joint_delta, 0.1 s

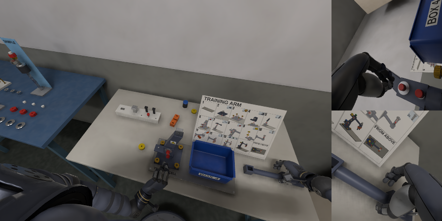R joints 49 60 -93 71 51 -11 37, 527 -439 50, 0 0 -100, 100 9 0, 47, tips 15 16 125, 24 78 125, 6 78 125, -10 40 66, -21 39 60. L joints 9 30 -89 71 -121 -90 93, 354 113 120, 99 7 7, 0 71 -70, 0, tips 16 -43 124, 24 -52 125, 6 -51 125, -10 -41 60, -22 -40 54. Torso joints 840. Base. Head 19 48. Camera 124 26 789, 63 22 -75, 33 -94 0

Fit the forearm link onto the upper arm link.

R482473499457499523499501t500500500i501500500m500499500l500500500 L500500500500500499500500t501496499i499502500m500501499r500500500l500500500 B500500500 E500500
